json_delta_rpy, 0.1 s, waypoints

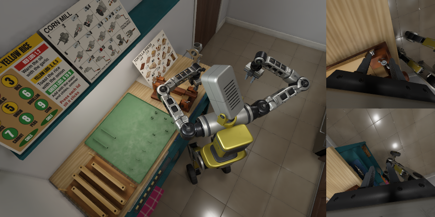R 311 -331 217, 0 1 -100, -91 -42 0, 34. L 456 16 112, 0 0 -100, -99 -17 0, 50. Base. Camera -319 384 1279, 50 -6 -87, -28 -95 -9

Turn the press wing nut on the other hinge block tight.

{"right": {"position": {"x": 0.1, "y": 1.4, "z": 0.2}, "rotation": {"roll": -0.1, "pitch": 0.0, "yaw": 0.0}}, "left": {"position": {"x": 10.1, "y": 32.8, "z": -0.1}, "rotation": {"roll": 0.0, "pitch": 0.4, "yaw": 4.4}}}
